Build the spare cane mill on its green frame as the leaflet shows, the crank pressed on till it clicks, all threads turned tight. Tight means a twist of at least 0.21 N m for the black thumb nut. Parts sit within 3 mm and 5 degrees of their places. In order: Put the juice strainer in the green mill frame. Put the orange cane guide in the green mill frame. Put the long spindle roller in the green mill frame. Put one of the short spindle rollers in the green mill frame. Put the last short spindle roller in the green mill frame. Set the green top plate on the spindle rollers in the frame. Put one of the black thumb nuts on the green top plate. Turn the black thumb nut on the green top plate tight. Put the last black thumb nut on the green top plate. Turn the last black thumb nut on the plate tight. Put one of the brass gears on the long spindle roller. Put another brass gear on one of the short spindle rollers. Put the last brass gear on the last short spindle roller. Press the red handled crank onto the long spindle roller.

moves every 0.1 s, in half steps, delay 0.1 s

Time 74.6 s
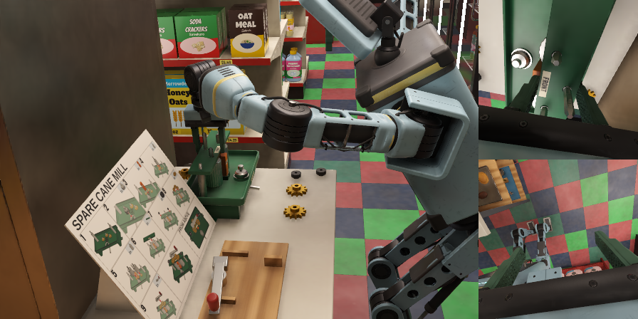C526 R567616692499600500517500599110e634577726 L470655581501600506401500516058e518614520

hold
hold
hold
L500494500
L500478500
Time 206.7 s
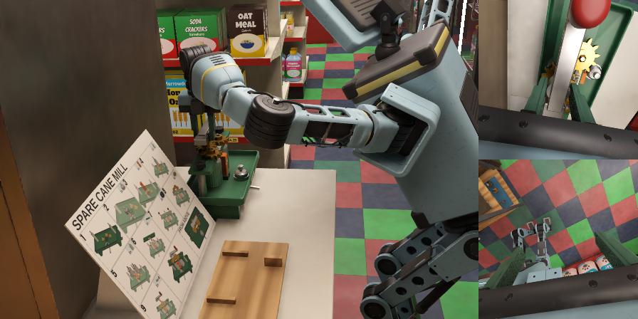C526 R592615705499600500542500591110e666577720 L466645581500600501598500482034e509611520

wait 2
L500504500
L500510500
L500516500
L500522500
L500526500
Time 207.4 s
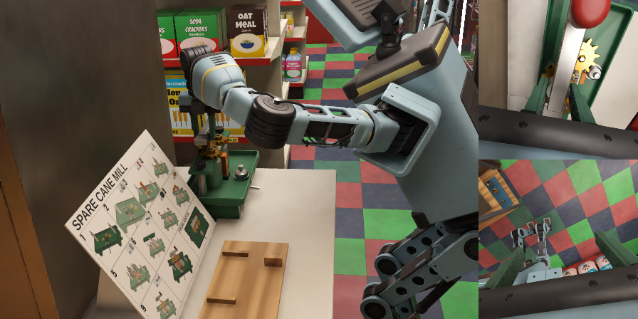C526 R592615705499600500542500591110e666577720 L467645581500600501598501482034e509611519

L498530500
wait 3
L500518500
L500510500
L500502500
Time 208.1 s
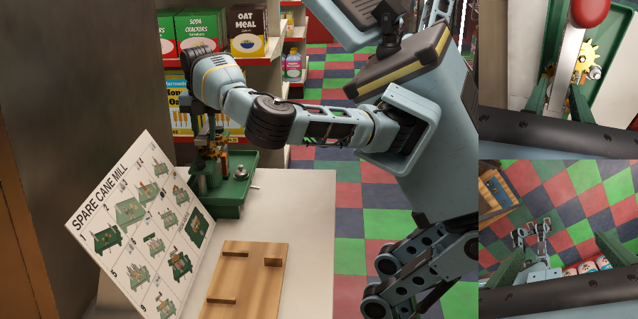C526 R592616705499600500542500591110e666577720 L466645581499600501598501482034e509612519

L500496500
L500494500
hold
hold
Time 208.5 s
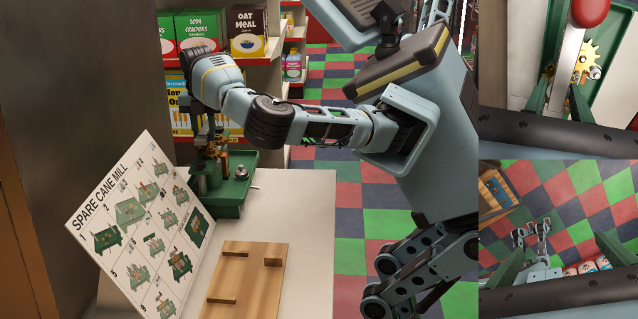C526 R592615705499600500542500591110e666577720 L466645581500600501598500482034e509611520

L502498500
hold
hold
L500498500
L500500500500500500510
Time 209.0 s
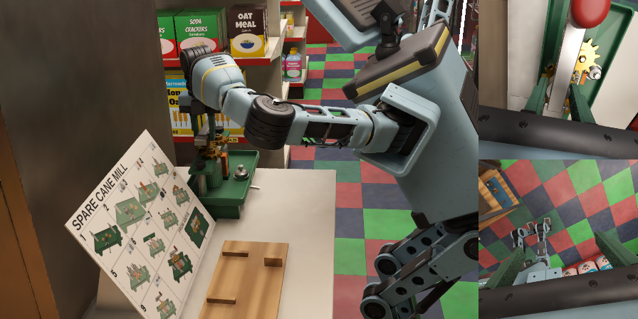C526 R592615705499600500542500591110e666577720 L466645581500600501598500482034e509612519

hold
hold
hold
L500494500
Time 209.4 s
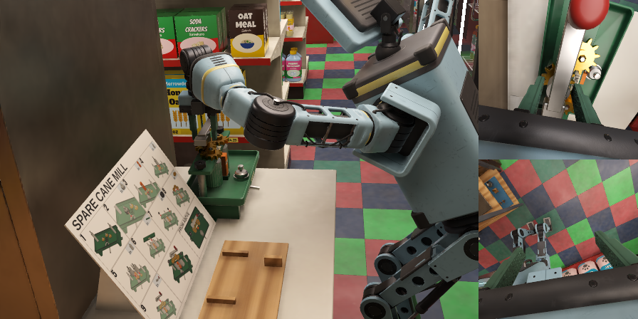C526 R592615705499600500542500591110e666577720 L466645581500600501598501482044e509612519

L500474500
L504458497
L513454492
L529458481
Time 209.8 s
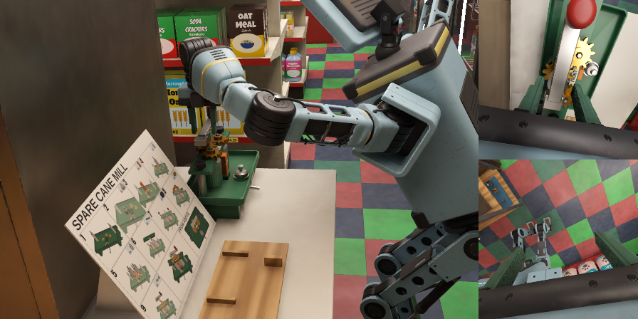C526 R592616705499600500542500591110e666577720 L467639580500600501598501482044e509610520

L549460468
L566464457
L577472449498500498500
L582480446
